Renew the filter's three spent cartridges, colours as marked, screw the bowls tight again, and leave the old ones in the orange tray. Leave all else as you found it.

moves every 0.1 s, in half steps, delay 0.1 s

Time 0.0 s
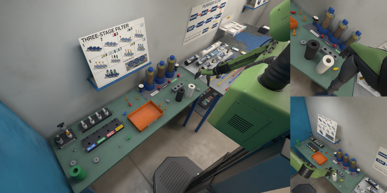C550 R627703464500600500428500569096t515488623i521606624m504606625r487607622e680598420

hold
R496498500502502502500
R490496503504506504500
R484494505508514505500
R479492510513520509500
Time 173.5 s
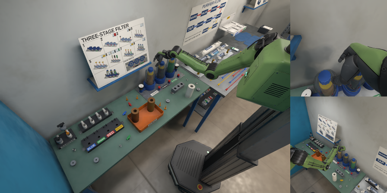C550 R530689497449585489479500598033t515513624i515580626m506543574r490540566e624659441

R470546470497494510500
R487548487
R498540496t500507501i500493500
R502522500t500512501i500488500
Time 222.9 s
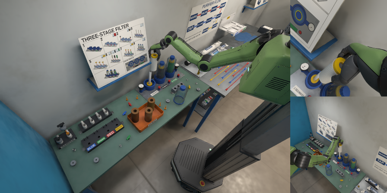C550 R525671494500600500419501558049t515515624i524579625m506580625r489543555e607646449

hold
hold
hold
hold
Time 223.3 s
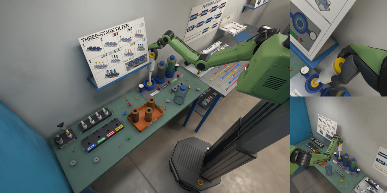C550 R526670494500600500419500558049t515515624i524579625m506580625r489543555e607646449

hold
hold
hold
R504500498
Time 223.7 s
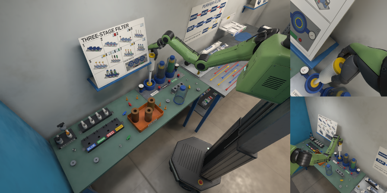C550 R525670494500600500419500558049t515515624i524579625m506580625r489543555e607646449

R502518496
R500538494
R500542494
R500534496500498500500
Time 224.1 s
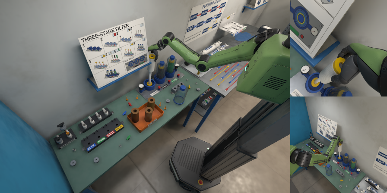C550 R525675493500600500418500558049t515515624i524579625m506580625r489543555e608648448

R500532498
R502542500
R502564500
R500582500
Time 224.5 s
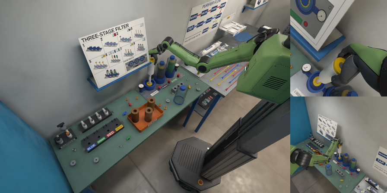C550 R525684493500600500418500557049t515515624i524579625m506580625r489543555e610650447

R500592500500498500500
R500592500
R500576498
R500556500
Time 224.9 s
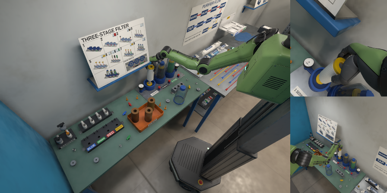C550 R525703493500600500417501557049t515515624i524579625m506580625r489543555e610651446

R500538500
R502528500
R500524500500498500500t504529493
R500522500
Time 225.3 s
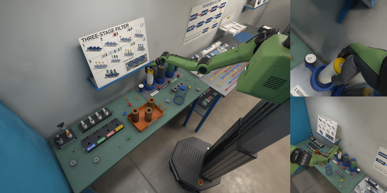C550 R525711493500600500417500556049t515515624i524579625m506580625r489543555e609650446

R500514500
hold
hold
Rt501522496i499488499m500489498
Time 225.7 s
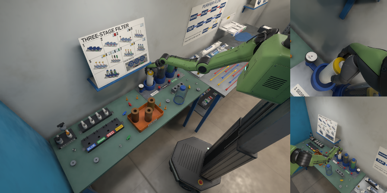C550 R525713493500600500417500556050t516515624i524579625m506580625r489543555e609650447

Rt500508499i500496499m500496499
Rt500499500i500501500m500501500
Rt500498500i500502500m500502500
Rt500497500i500503500m500503500
R500494500t500497500i500504500m500504500
R500472500500500500500t500489500i499510500m500510500r500498505
